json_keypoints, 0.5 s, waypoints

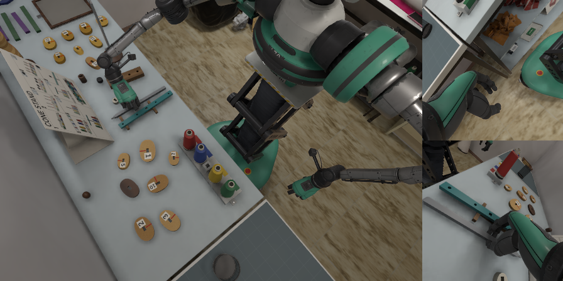R 475 -362 775, 0 1 -100, -1 100 1, 8, tips 15 34 124, 23 57 126, 7 57 125, -10 40 63, -21 39 57. L 118 364 716, -33 7 -94, -91 24 33, 30, tips 15 -24 124, 24 -69 125, 7 -69 126, -10 -40 66, -22 -39 59. Base. Camera 617 266 1698, -31 -28 -91, -78 62 7
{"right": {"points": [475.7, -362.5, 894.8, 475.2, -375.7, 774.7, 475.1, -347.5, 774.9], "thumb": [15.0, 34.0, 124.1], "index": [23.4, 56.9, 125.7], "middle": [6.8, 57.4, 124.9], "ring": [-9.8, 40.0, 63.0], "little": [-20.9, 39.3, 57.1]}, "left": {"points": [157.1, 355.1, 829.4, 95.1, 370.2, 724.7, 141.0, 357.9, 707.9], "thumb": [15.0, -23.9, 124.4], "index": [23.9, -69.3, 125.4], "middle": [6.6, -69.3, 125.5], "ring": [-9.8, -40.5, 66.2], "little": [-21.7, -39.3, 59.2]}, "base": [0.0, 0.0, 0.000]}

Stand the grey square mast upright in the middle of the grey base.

{"right": {"points": [470.9, -356.3, 932.1, 474.3, -366.3, 812.1, 474.1, -346.3, 812.1], "thumb": [17.0, 50.4, 118.8], "index": [21.7, 48.3, 122.7], "middle": [6.2, 51.0, 121.7], "ring": [-9.7, 40.3, 57.8], "little": [-20.6, 39.4, 53.4]}, "left": {"points": [157.1, 355.1, 829.4, 94.9, 370.3, 724.8, 141.1, 357.9, 707.8], "thumb": [14.8, -24.0, 124.4], "middle": [6.6, -69.4, 125.5], "ring": [-9.8, -40.5, 65.9], "little": [-21.5, -39.3, 59.3]}, "base": [0.0, 0.1, 0.000]}
